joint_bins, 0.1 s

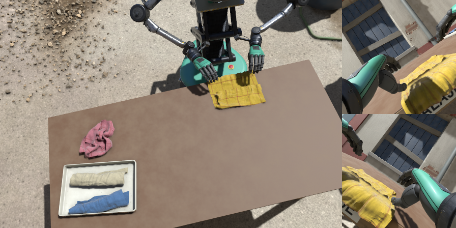R joints 25 64 -56 120 -67 -34 121, 516 -149 866, 74 31 -60, 56 21 80, 49, tips 15 15 124, 21 78 125, 4 79 125, -12 79 122, -28 81 110. L joints 30 48 -64 121 -53 -47 96, 507 60 866, 75 -23 -62, -60 16 -79, 49, tips 15 -15 125, 21 -79 125, 4 -78 126, -13 -79 122, -28 -81 109. Torso joints 229. Base. Camera 1280 -412 2154, -42 0 -91, 16 98 -7

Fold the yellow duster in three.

120 133 126 132 115 121 136 129 128 128 128 128 128 128 128 128 128 128 128 128 128 128 128 121 131 125 132 116 125 133 129 128 128 128 128 128 128 128 128 128 128 128 128 128 128 128 128 128 128 128
